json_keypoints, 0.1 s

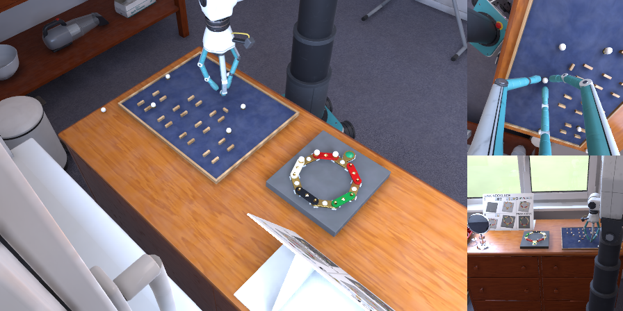R 157 -409 33, 0 0 -100, 27 -96 0, 21, tips 0 -17 200, 15 8 199, -14 8 200. Base. Camera 998 -736 837, -58 24 -78, 42 91 -3
{"arm": {"points": [157.0, -409.1, 152.7, 151.4, -389.2, 32.7, 162.7, -428.8, 32.7], "thumb": [0.0, -17.3, 199.5], "index": [14.8, 8.4, 199.4], "middle": [-14.5, 8.2, 199.6]}, "base": [0.0, 0.0, 0.000]}

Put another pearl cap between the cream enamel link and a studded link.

{"arm": {"points": [157.2, -409.1, 143.8, 151.7, -389.5, 23.8, 162.9, -428.8, 23.8], "index": [14.2, 8.6, 199.3], "middle": [-14.5, 8.3, 199.5]}, "base": [-0.2, 0.0, 0.000]}
